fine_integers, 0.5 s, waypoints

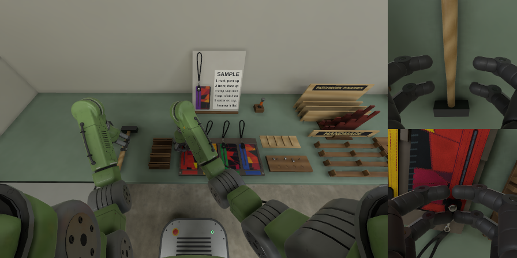R 478 41 849, -8 -2 -100, -24 97 0, 1, tips 18 -10 130, 18 7 130, -18 8 130, -18 -8 130. L 461 363 891, -2 1 -100, 4 100 1, 45, tips 18 31 131, 18 -31 131, -18 -30 130, -18 31 130. Base. Head 0 54. Camera 108 2 1535, 58 0 -82, 0 -100 0
47846,4093,84927,3741,-30394,121,118,1842,-968,12960,1842,749,12952,-1842,809,12966,-1842,-766,12962,46125,36266,89059,-626,-31256,-84,4540,1843,3070,13056,1842,-3071,13067,-1842,-3030,13033,-1842,3055,13017,0,0,0,13,9495

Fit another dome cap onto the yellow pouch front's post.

47721,4077,86394,3742,-30338,143,1941,1842,-1768,13060,1842,1792,13089,-1842,1690,13108,-1842,-1725,13108,45921,36247,89163,-622,-31273,-110,4573,1843,3066,13047,1842,-3154,13041,-1842,-3120,13004,-1842,3161,13004,-7,-2,-2,15,9495
